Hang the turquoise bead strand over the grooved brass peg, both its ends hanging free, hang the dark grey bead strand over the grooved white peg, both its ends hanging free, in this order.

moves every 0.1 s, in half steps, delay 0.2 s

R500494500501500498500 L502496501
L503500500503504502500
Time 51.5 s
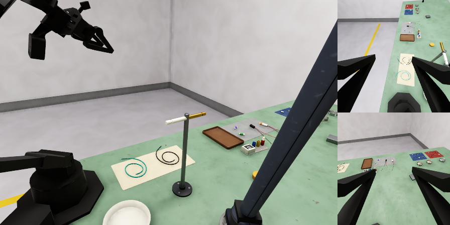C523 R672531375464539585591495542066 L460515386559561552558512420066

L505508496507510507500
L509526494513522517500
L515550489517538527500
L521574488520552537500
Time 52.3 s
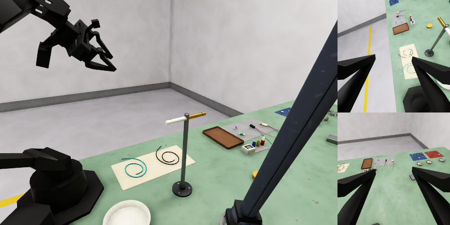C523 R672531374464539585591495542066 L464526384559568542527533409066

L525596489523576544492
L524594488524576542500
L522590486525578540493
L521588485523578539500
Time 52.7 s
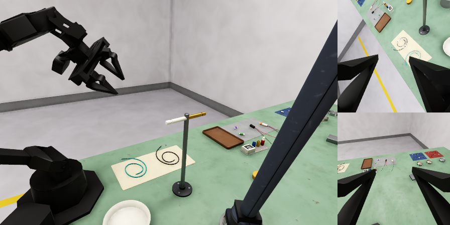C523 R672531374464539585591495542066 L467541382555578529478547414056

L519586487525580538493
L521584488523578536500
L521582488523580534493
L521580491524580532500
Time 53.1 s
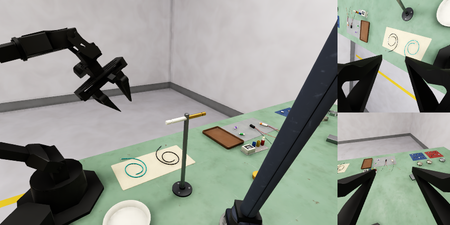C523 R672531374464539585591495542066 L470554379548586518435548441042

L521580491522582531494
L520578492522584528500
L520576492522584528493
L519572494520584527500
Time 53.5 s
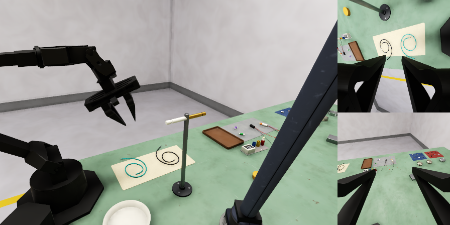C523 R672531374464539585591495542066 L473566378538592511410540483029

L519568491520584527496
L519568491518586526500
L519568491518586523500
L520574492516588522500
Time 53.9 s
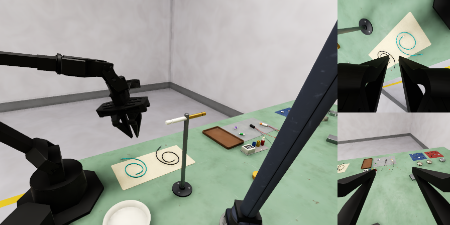C523 R672531374464539585591495542066 L476577377528596506408525531018

L517580493516586522500
L516580492515584521500
L511574491513580519500
L507560493511566515500
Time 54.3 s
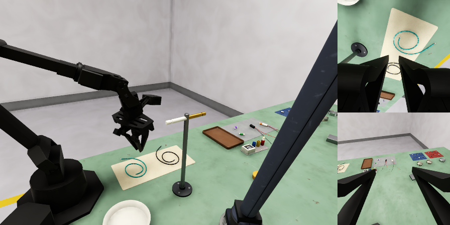C523 R672531374464539585591495542066 L479589376518598504432510573018

L504544495507550510500
L502528497505532506500
hold
hold
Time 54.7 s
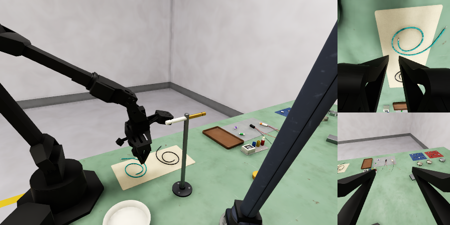C523 R672531374464539585591495542066 L480598375512599504461501592018

hold
L500504500
L498510499498500499500
L495518496497498498500
L490532490492494497500
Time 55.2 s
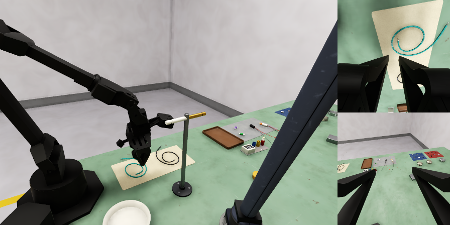C523 R672531374464539585591495542066 L480599374511599505465500594018

L486544485492492497500
L488546486492492497500
L490544490
L494536495
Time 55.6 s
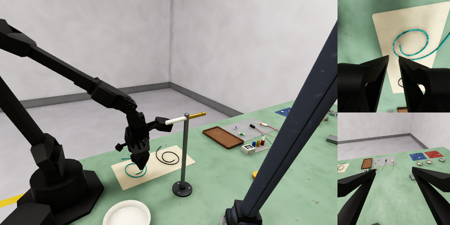C523 R672531374464539585591495542066 L479602373512599502463503593018

L494528498
L497520500
hold
hold
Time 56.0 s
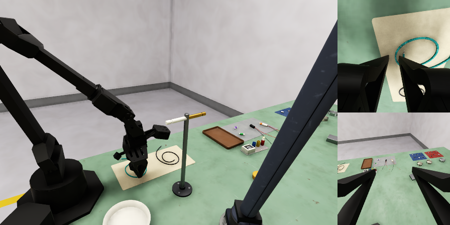C523 R672531374464539585591495542066 L478608372513599500461505592018

hold
L500500500501500498500
L503498500501500496500
L503496500
hold
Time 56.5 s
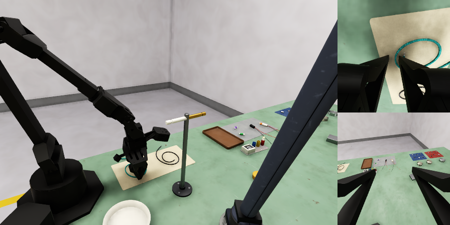C523 R672531374464539585591495542066 L478610372513599500461505592018

hold
L506494502
L510492503502500497482
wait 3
L512490504
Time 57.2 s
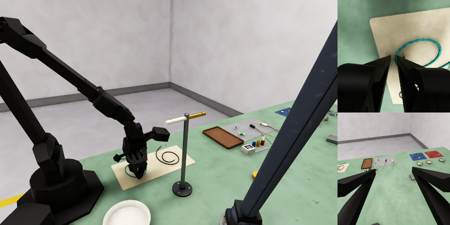C523 R672531374464539585591495542066 L478610372513599500461505592006

L515480506
L519468508502500494500
L519452508
L516434509503502492500
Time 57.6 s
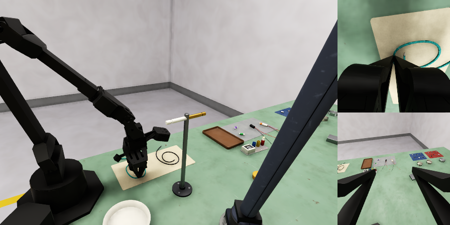C523 R672531374464539585591495542066 L478609372513599500461505592001

L516416509503508490500
L519398511503518485500
L522374514502528480500
L522354514500536476500
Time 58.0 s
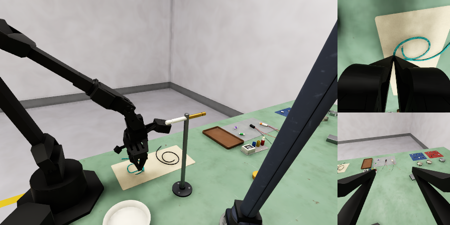C523 R672531374464539585591495542066 L479601372514599500464505593001

L522340514500540476500
L523336512499542474500
L533344512498544476500
L542358513496544478500
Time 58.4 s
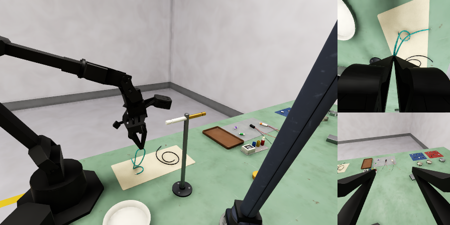C523 R672531374464539585591494542066 L482582374522597495484509598001

L558370512498546482500
L572386513501548486500
L589402510503548490500
L603414511504548491500
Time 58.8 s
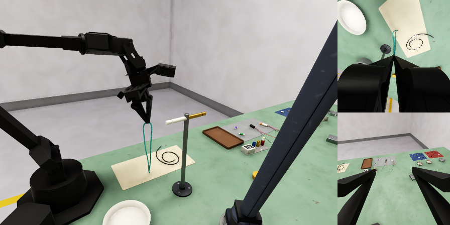C523 R672531374464539585591494542066 L488561375530595486511511599001

L615424509504548491500
L621432511505548494500
L619438510505548494500
L615446509505550494500
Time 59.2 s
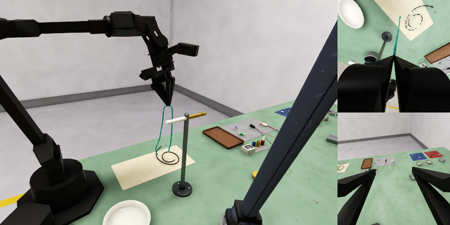C523 R672531374464539585591494542066 L503548377529594480537508593001

L602456502505550494500
L590466496504550491500
L571478484503550490500
L553488474501550488500
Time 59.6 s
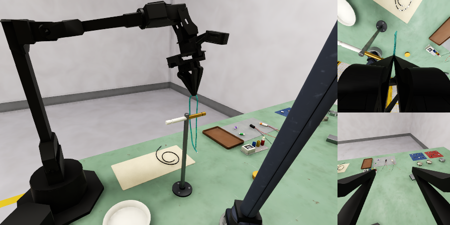C523 R672531374464539585591494542066 L520542379525594475560505580001

L524494463502546487500
L503496455505542484500
L492496460503534485500
L489494467502524487500
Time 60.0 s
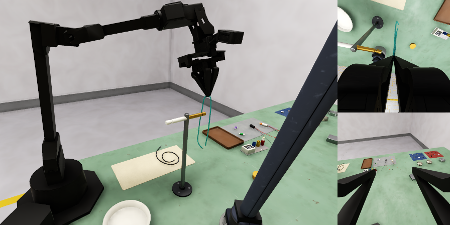C523 R672531374464539585591494542066 L528541375522593470579501561001

L489484477
hold
L493476490
hold
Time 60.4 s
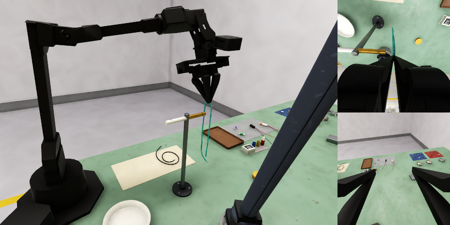C523 R672531374464539585591494542066 L527545371520592467586499551001

hold
hold
hold
hold
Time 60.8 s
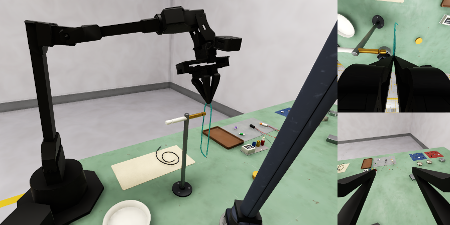C523 R672531374464539585591494542066 L527545371521592467586499551001

hold
hold
hold
hold
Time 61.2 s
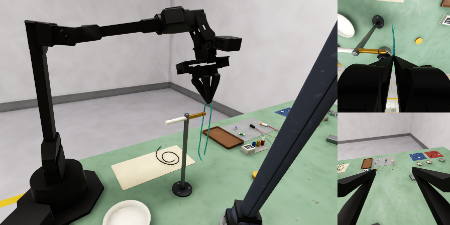C523 R672531374464539585591494542066 L527545371521592467586499551001

hold
hold
hold
hold
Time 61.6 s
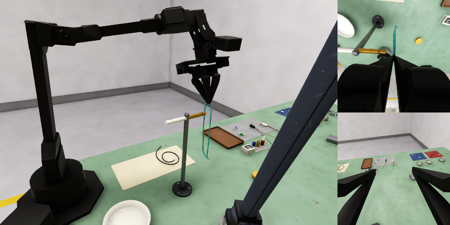C523 R672531374464539585591494542066 L527545371521592467586499551001

hold
hold
hold
hold
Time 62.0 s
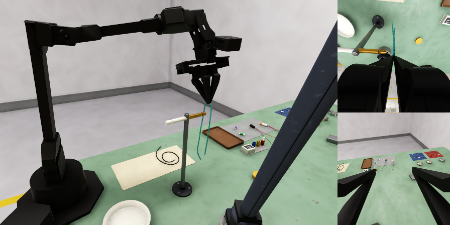C523 R672531374464539585591494542066 L527545371521592467586499551001

hold
hold
hold
hold
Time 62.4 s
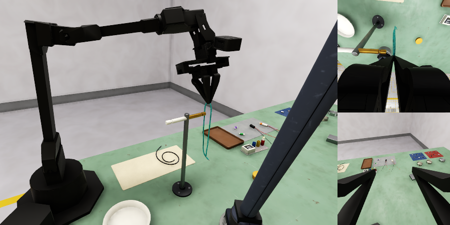C523 R672531374464539585591494542066 L527545371521592467586499551001

hold
hold
hold
hold
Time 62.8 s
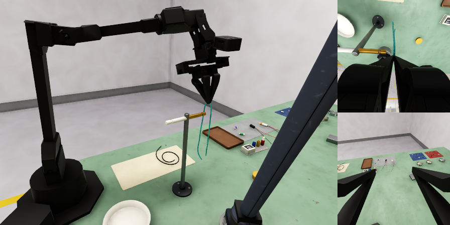C523 R672531374464539585591494542066 L527545371521592467586499551001

hold
hold
hold
hold
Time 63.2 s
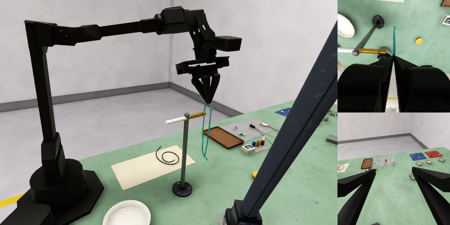C523 R672531374464539585591494542066 L527545371521592467586499551001

hold
hold
hold
hold
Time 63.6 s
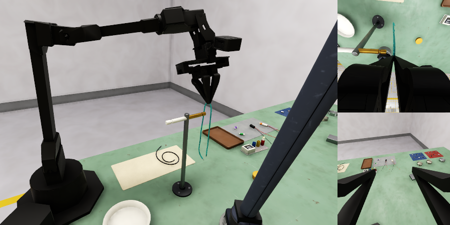C523 R672531374464539585591494542066 L527545371521592467586499551001

hold
hold
hold
hold
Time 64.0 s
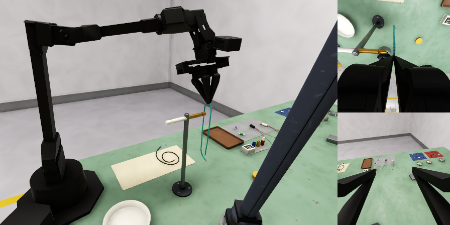C523 R672531374464539585591494542066 L527545371521592467586499551001

hold
hold
hold
hold
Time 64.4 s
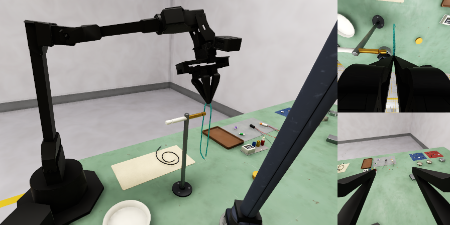C523 R672531374464539585591494542066 L527545371521592467586499551001

hold
hold
hold
hold
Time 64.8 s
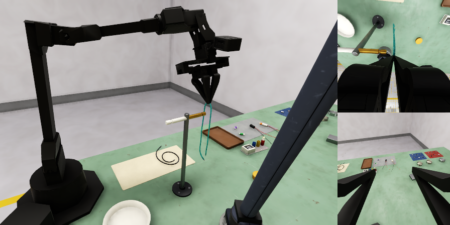C523 R672531374464539585591494542066 L527545371521592467586499551001

hold
hold
hold
hold
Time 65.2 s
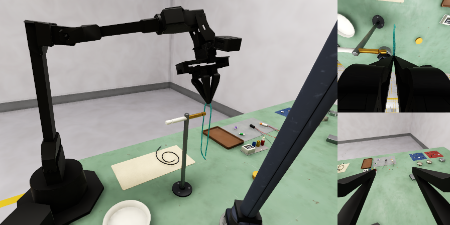C523 R672531374464539585591494542066 L527545371521592467586499551001

hold
hold
hold
L494474491
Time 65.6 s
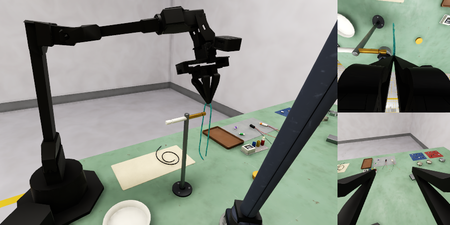C523 R672531374464539585591494542066 L527545371521592467586499551001

L494474488
L488478482
L482480477
L476480475
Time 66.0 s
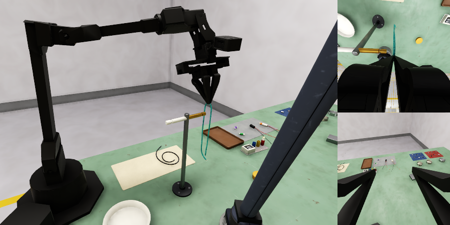C523 R672531374464539585591494542066 L527545370521592467586499550001

L473478476
L474482478
L476486482
L481488486
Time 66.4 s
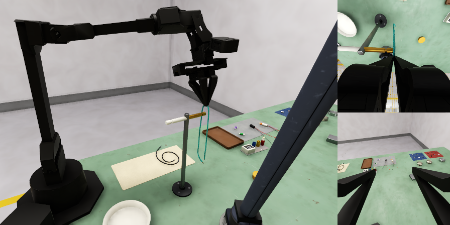C523 R672531374464539585591494542066 L524545367521592467587499550001

L485488489
L490486493
hold
L494480495
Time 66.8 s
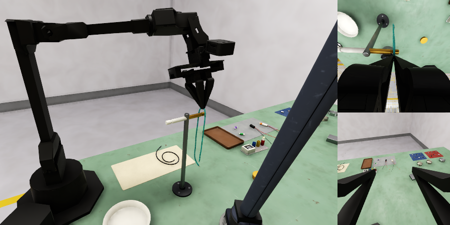C523 R672531374464539585591494542066 L522547366521592467586499550001

hold
hold
hold
hold
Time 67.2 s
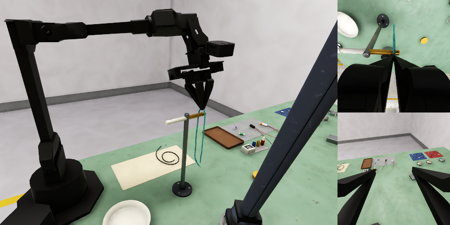C523 R672531374464539585591494542066 L522547366521592467586499551001

hold
hold
hold
hold
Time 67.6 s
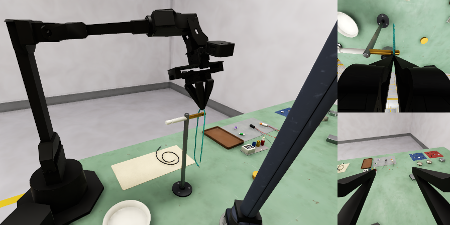C523 R672531374464539585591494542066 L522547366521592467586499550001

hold
hold
hold
hold
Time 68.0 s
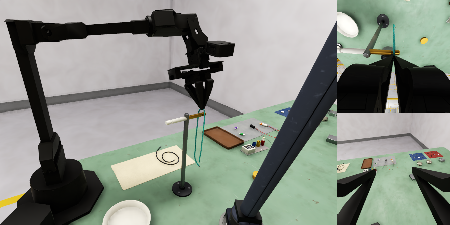C523 R672531374464539585591494542066 L522547366521592467586499550001

hold
hold
hold
L492480494
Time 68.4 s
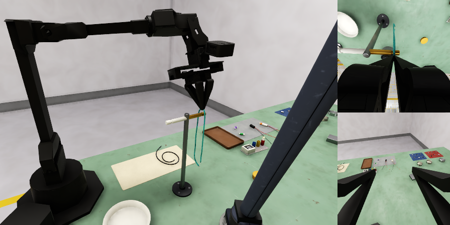C523 R672531374464539585591494542066 L522547366521592467586499550001

L490484493
L489486495
L491486496503500492517
L492484497
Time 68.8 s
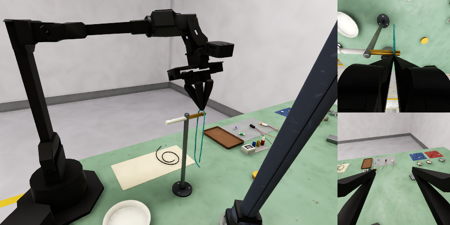C523 R672531374464539585591494542066 L522548366521592467586499551001

hold
hold
hold
hold
